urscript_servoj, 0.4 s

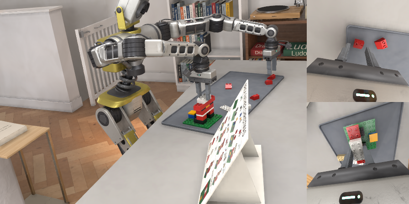R joints 105 17 -109 92 -76 75 -21, 444 -35 121, 1 0 -100, -100 -3 -1, 30. L joints 91 55 -111 42 106 -77 -18, 501 549 54, 0 0 -100, -4 -100 0, 46. Torso joints 353. Base. Camera 1234 -1234 717, -62 69 -38, 77 62 -13
servoj([1.8389, 0.2990, -1.9108, 1.6004, -1.3178, 1.3103, -0.3727]) # right
rq_move(185) # right
servoj([1.5835, 0.9615, -1.9436, 0.7250, 1.8532, -1.3377, -0.3141]) # left
rq_move(147) # left
set_torso([0.353])
set_base([0.000, 0.000, 0.0000])

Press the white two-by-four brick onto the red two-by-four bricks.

servoj([1.8400, 0.3006, -1.9090, 1.6030, -1.3136, 1.3137, -0.3732]) # right
rq_move(255) # right
servoj([1.5867, 0.9621, -1.9437, 0.7255, 1.8523, -1.3411, -0.3140]) # left
set_torso([0.352])
set_base([0.000, 0.000, 0.0003])
